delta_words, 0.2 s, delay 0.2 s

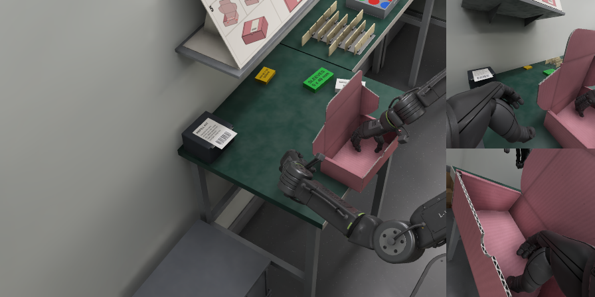R 326 1420 1185, 0 100 0, -98 0 22, 40, tips 12 10 104, 17 61 104, 4 64 104, -11 68 102, -23 70 92. L 129 1313 1054, 53 76 39, 59 0 -81, 44, tips 13 -11 105, 18 -67 105, 3 -68 105, -11 -68 102, -23 -69 92. Base. Camera 2234, -6 76 65, 100 8 0

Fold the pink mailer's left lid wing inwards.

R right 1 down 8 away 1 tipaway 0 open 2t501502500i500506501m500503501r500499500l500500500 L right 3 down 1 away 9 tipleft 1 close 1t500500500i500501500m500501500r500501500l500500500 B500500500
